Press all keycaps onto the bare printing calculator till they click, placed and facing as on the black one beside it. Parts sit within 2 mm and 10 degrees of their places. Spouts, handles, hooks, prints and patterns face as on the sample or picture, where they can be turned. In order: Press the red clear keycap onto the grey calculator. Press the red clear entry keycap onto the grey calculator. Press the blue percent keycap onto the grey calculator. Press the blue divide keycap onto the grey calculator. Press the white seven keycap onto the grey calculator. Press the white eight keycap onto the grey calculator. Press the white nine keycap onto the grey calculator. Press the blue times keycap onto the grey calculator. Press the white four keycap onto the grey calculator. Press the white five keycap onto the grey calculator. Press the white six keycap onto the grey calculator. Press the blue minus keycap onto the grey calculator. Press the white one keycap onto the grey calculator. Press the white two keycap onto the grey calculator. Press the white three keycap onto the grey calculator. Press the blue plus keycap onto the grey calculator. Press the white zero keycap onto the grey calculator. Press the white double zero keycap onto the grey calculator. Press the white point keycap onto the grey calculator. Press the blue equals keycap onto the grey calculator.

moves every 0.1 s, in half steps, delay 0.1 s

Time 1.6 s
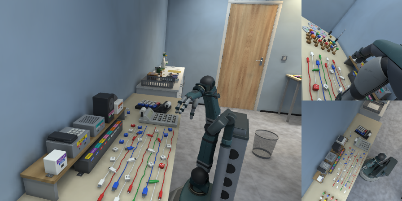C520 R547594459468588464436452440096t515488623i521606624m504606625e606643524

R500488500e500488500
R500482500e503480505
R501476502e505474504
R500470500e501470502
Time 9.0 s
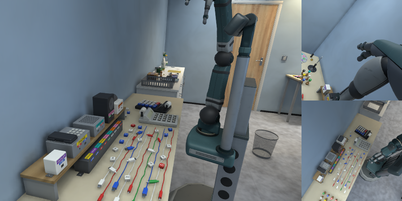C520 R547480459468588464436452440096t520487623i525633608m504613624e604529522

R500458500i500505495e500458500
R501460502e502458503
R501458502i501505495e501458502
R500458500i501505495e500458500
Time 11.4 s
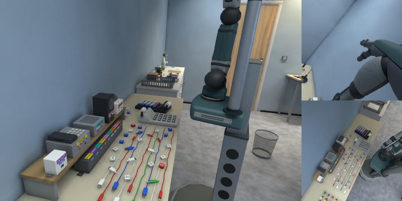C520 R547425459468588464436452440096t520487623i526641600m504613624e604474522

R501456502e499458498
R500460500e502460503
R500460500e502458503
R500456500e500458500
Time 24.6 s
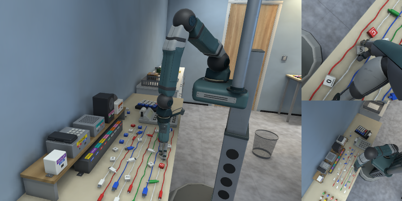C520 R527636464515580558480560423096t520487623i526641600m504613624e536491468

R527500489500558500500
R532500483500570500500
R533498478500576500500
R529498471500580500500
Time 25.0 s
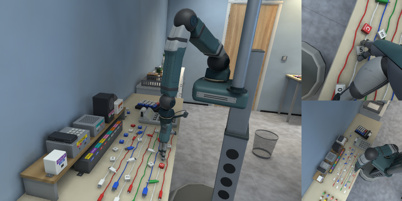C520 R533636461538580547449560438096t520487623i526641600m504613624e538490466

R527500468500580500500
R520500465500580500500
R514500464500578500500
R509500463500574500500
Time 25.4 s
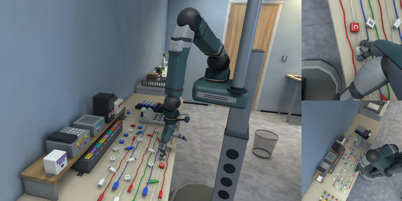C520 R539636452558580517424560477096t520487623i526641600m504613624e541490463

R504500466500568500500
R501500476500548500500
R500500486498526501500
R499500496498512501500
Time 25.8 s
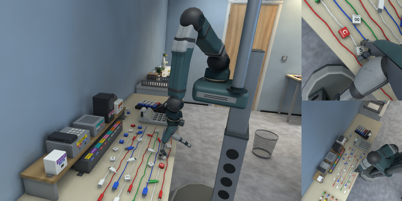C520 R540636445560580492421560510096t520487623i526641600m504613624e543490461

R500500500500504500500
hold
hold
R502496506500488500500
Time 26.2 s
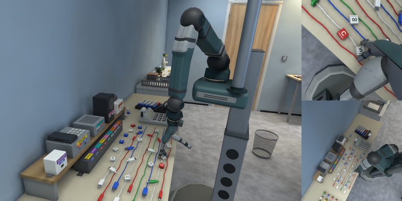C520 R540636445559580490421560513096t520487623i526641600m504613624e543490461

R501488509500476500500
R498466504500472500500
R496450493500470500500
R491462479500454500500
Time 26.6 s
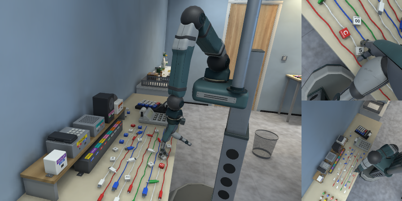C520 R540631446560580500420560500096t520487623i526641600m504613624e546485464

R485484469500438500500
R481498467500438500500
R483502475500450500500
R491512487500472500500
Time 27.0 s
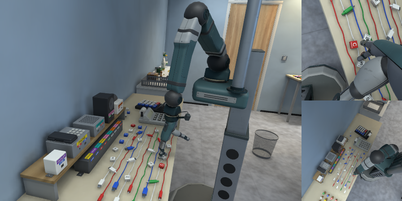C520 R536628441555580524427560468096t520487623i526641600m504613624e547485462

R497520495500490500500
R499516498
hold
hold
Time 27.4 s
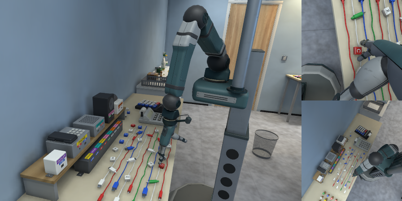C520 R535631440553580529430560462096t520487623i526641600m504613624e546488460

hold
hold
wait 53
R498506501
R498514501
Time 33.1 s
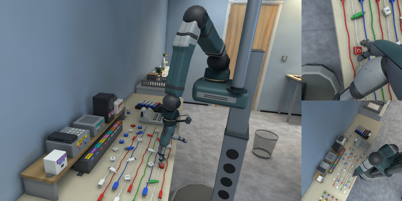C520 R536631440553580529430560462096t520487623i526641600m504613624e545489460

R498522501
R500526500
R499518503500496500500
R498506504500490500500
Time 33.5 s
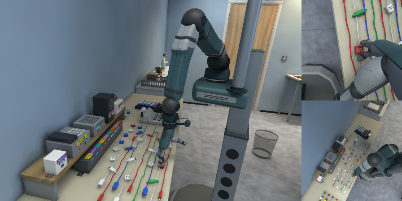C520 R535636440553580529430560462096t520487623i526641600m504613624e544492458

R492502513500472500500
R484500520500452500500
R477500523500436500500
R471500524500426500500
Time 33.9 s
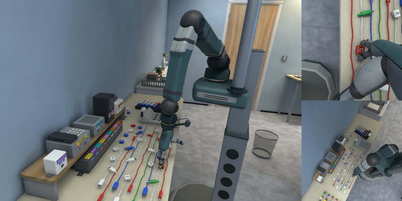C520 R532636444544580542442560445096t520487623i526641600m504613624e542493460

R467500522500422500500
R463500517500422500500
R463500510500426500500
R464500504500432500500
